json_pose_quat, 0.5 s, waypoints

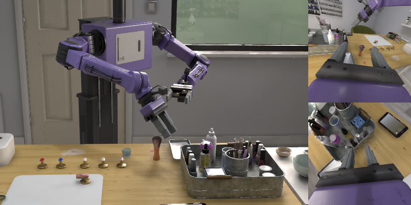R 708 -398 935, 60 18 -78, 21 -98 -6, 35. L 511 -106 950, 44 -89 -9, -90 -44 0, 72. Camera 1590 -1496 1483, -63 72 -30, 75 66 2
{"right": {"position": [0.708, -0.398, 0.935], "rotation": [0.065, -0.939, -0.089, -0.326], "gripper": 0.035}, "left": {"position": [0.511, -0.106, 0.950], "rotation": [0.357, 0.626, -0.390, 0.573], "gripper": 0.072}}

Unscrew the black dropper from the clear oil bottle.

{"right": {"position": [0.779, -0.318, 0.912], "rotation": [0.049, -0.932, -0.132, -0.335]}, "left": {"position": [0.511, -0.105, 0.950]}}
